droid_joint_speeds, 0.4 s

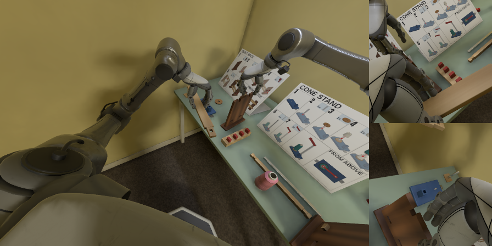R joints 87 39 -73 60 -75 68 132, 727 -52 248, 13 -23 -96, 15 97 -21, 30, tips 15 28 134, 25 74 135, 6 74 135, -12 75 132. L joints 42 41 -16 131 74 -97 20, 539 138 251, -10 -7 -99, -60 80 0, 30, tips 15 -28 134, 25 -75 135, 7 -75 135, -11 -75 131. Torso joints 677. Base. Head 23 49. Camera 129 31 613, 60 26 -75, 39 -92 0

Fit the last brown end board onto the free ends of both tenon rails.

[-0.23, -0.05, 0.16, -0.31, 0.35, -0.12, 0.56, 0.71, 0.000, 0.000, 0.000, 0.000, 0.000, 0.000, 0.000, 0.000, 0.000, 0.000, 0.000, 0.000, 0.00, 0.00, 0.00, 0.00, 0.00, 0.00, 0.00, 0.85, 0.000, 0.000, 0.000, 0.000, 0.000, 0.000, 0.000, 0.000, 0.000, 0.000, 0.000, 0.000, 0.000, 0.000, 0.000, 0.000, 0.00, 0.00]
